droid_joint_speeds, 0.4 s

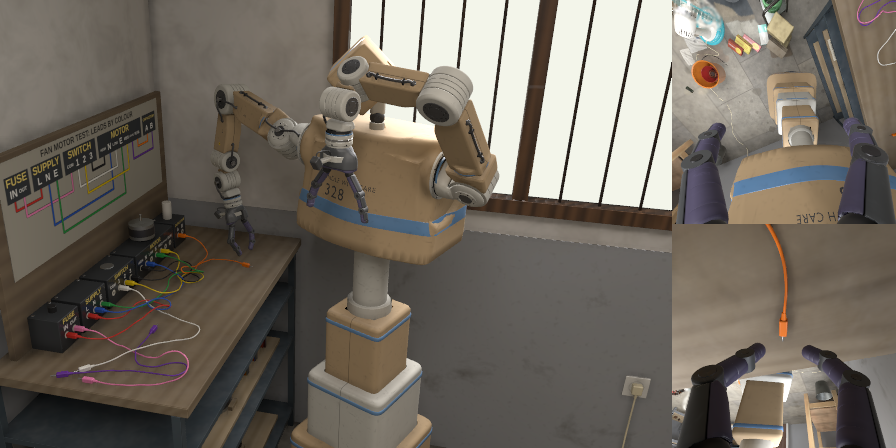R joints 37 112 -124 107 -9 17 -108, -44 -528 65, -1 29 -96, -100 -7 -1, 40, tips 0 -29 146, 0 28 147. L joints 141 5 -91 99 -84 51 -84, 275 68 452, 0 0 -100, 0 -100 0, 126, tips 0 75 146, 0 -74 147. Torso joints 634. Base. Camera 1382 856 981, -75 -54 -38, -59 81 3

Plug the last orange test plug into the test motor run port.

[0.02, -0.05, -0.03, -0.03, 0.02, -0.01, 0.01, 0.76, 0.000, 0.015, 0.000, 0.000, -0.014, 0.000, 0.00, 0.00, 0.00, 0.00, 0.00, 0.00, 0.00, 0.00, 0.000, 0.000, 0.000, 0.000, 0.000, 0.000, 0.000, 0.000, 0.000, 0.000]
